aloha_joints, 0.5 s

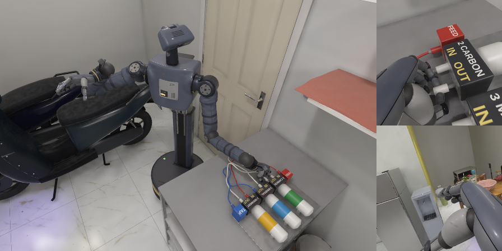R joints 54 55 -17 143 18 -108 106, 495 -315 499, 88 17 -43, 34 -87 35, 96, tips 15 -12 123, 21 106 124, 4 106 125, -13 107 122, -28 104 102. L joints 9 9 51 98 -41 -91 98, 276 659 22, 21 36 -91, 86 -51 0, 3, tips 18 -34 106, 19 -59 108, 7 -45 63, -10 -43 57, -22 -42 52. Torso joints 774. Camera 1071 480 1058, -69 -26 -67, -36 93 1
[0.154, 0.154, 0.886, 1.702, -0.717, -1.584, 1.718, 0.03, 0.018, -0.034, 0.106, 0.019, -0.059, 0.108, 0.007, -0.045, 0.063, -0.010, -0.043, 0.057, -0.022, -0.042, 0.052, 0.950, 0.957, -0.303, 2.496, 0.321, -1.885, 1.858, 1.00, 0.015, -0.012, 0.123, 0.021, 0.106, 0.124, 0.004, 0.106, 0.125, -0.013, 0.107, 0.122, -0.028, 0.104, 0.102, 0.774]

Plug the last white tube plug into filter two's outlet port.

[0.175, 0.170, 0.886, 1.671, -0.728, -1.587, 1.732, 0.00, 0.018, -0.040, 0.103, 0.020, -0.051, 0.104, 0.007, -0.044, 0.064, -0.010, -0.042, 0.057, -0.021, -0.042, 0.052, 0.952, 0.955, -0.305, 2.495, 0.319, -1.886, 1.858, 1.00, 0.015, -0.012, 0.123, 0.021, 0.106, 0.124, 0.004, 0.106, 0.125, -0.013, 0.107, 0.122, -0.028, 0.104, 0.102, 0.774]
